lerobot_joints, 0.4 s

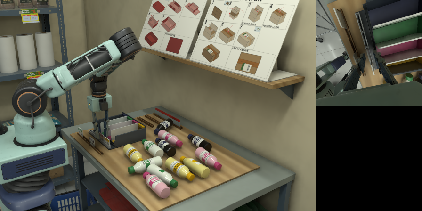R joints 20 63 68 121 -75 58 1, 372 224 60, 0 1 -100, 100 0 0, 30. Torso joints 436. Base. Camera -231 -1136 726, 53 78 -34, 83 -56 -1
{"j1.pos": 20.1, "j2.pos": 62.6, "j3.pos": 68.0, "j4.pos": 121.2, "j5.pos": -75.0, "j6.pos": 58.0, "j7.pos": 1.5, "grip.pos": 22, "t1.pos": 436.4, "forward.pos": 0.0, "left.pos": 0.0, "turn_left.pos": 0.0}

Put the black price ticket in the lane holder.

{"j1.pos": 21.5, "j2.pos": 59.9, "j3.pos": 71.0, "j4.pos": 122.6, "j5.pos": -71.7, "j6.pos": 59.0, "j7.pos": 0.9, "grip.pos": 22, "t1.pos": 436.4, "forward.pos": -0.1, "left.pos": -0.1, "turn_left.pos": 0.0}
